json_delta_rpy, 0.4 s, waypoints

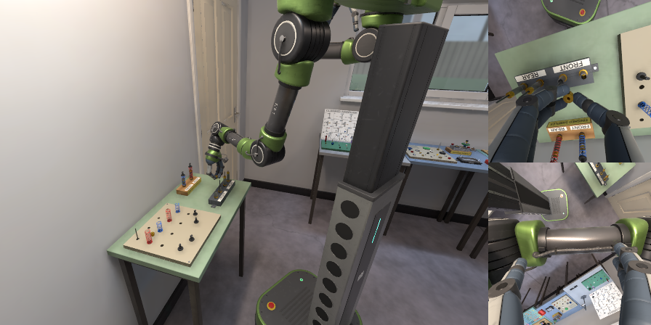R 250 -232 1642, 0 0 -100, 100 0 0, 126, tips 0 -75 146, 12 74 147, -12 74 147. L 517 238 969, 3 -11 -99, -25 96 -11, 5, tips 0 12 145, 12 -9 146, -12 -10 146. Base. Camera -365 775 1537, 70 -57 -43, -63 -78 2

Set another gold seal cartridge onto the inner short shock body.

{"right": {"position": {"x": 0.0, "y": 0.1, "z": 0.0}}, "left": {"position": {"x": 13.5, "y": -23.3, "z": -4.5}, "rotation": {"roll": 0.0, "pitch": 0.1, "yaw": 0.5}, "grip": 0.00, "thumb": {"thumb_x": 0.0, "thumb_y": -6.9, "thumb_z": -2.5}, "index": {"index_x": 0.0, "index_y": 6.8, "index_z": -2.8}, "middle": {"middle_x": 0.0, "middle_y": 5.6, "middle_z": -2.1}}, "base": {"forward": 0.0, "left": -0.1, "turn_left": 0.0}}
